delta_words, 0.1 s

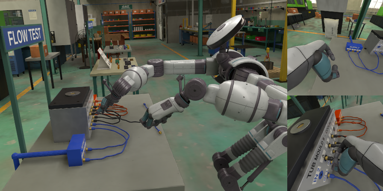R -308 548 1518, -65 71 -26, -7 29 95, 0, tips 25 46 133, 28 65 136, 9 56 79. L 18 444 1064, -26 82 50, 88 -1 47, 9, tips 24 -37 133, 26 -80 135, 8 -54 93. Base. Camera 667, -1 28 96, 100 5 0

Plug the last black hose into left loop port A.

R left 10 down 2 tipaway 0t501516492i503485490m500500500 L left 2 down 1 tipaway 0 open 1t500500500i500500500m500500500 B500500500
